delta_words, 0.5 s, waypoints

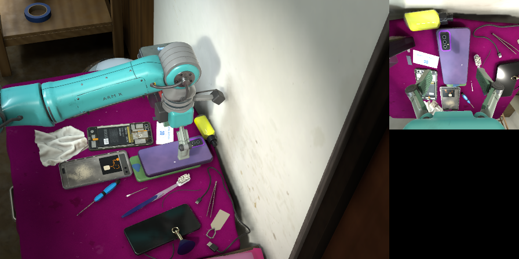R 20 974 809, 1 100 0, 35 0 -94, 92. Camera 1044, 5 75 65, 100 -7 0

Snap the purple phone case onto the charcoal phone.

R up 14 near 1 tipnear 1 open 4
